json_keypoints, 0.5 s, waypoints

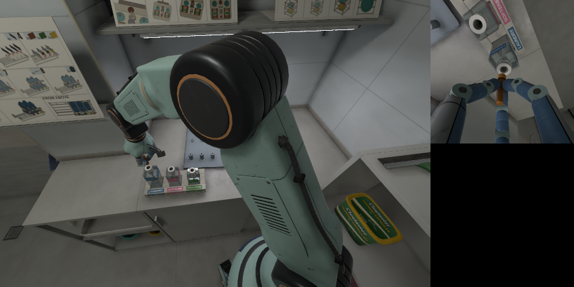R 477 305 1046, 14 13 -98, -24 97 9, 4, tips 0 -12 146, 8 4 146, -8 4 146. Base. Camera 41 182 1561, 61 -24 -76, -37 -93 0
{"arm": {"points": [460.0, 289.7, 1164.3, 479.4, 293.7, 1045.3, 473.6, 316.9, 1047.6], "thumb": [0.0, -12.1, 145.9], "index": [8.1, 4.2, 146.2], "middle": [-7.7, 4.5, 146.1]}, "base": [0.0, 0.0, 0.000]}

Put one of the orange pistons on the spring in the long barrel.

{"arm": {"points": [458.4, 292.2, 1158.0, 477.0, 298.8, 1039.2, 472.2, 318.1, 1041.2], "thumb": [0.0, -3.7, 142.3], "index": [-1.2, -2.4, 140.2], "middle": [2.2, -1.2, 140.5]}, "base": [0.1, -0.2, 0.000]}
